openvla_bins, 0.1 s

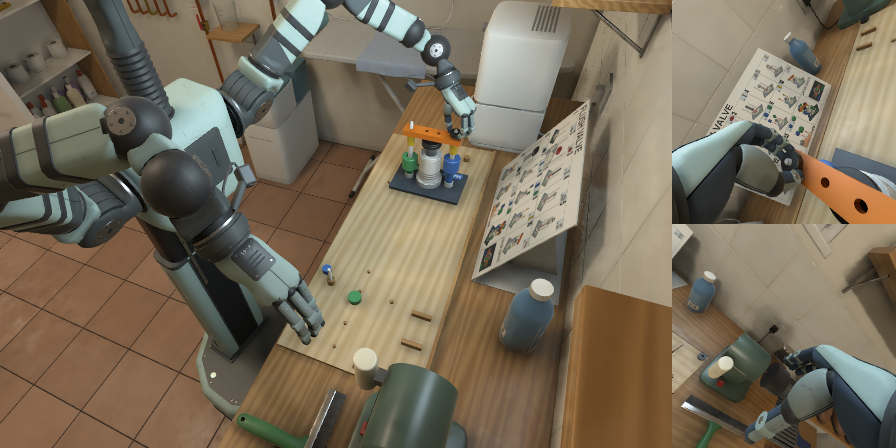R -64 103 540, 9 66 75, 82 38 -44, 81, tips 13 -10 103, 18 89 104, 3 90 105, -11 90 102. L 302 -233 1071, 9 66 74, -63 -54 56, 21, tips 12 -23 104, 20 -57 105, 5 -56 105, -8 -36 46. Base. Camera 883, -9 -66 -75

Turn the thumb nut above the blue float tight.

128 128 128 128 128 128 255 128 128 128 128 128 128 128 128 128 128 128 128 128 129 128 131 154 157 20 128 128 128 128 128 128 128 128 128 128 128 128 128 128 128
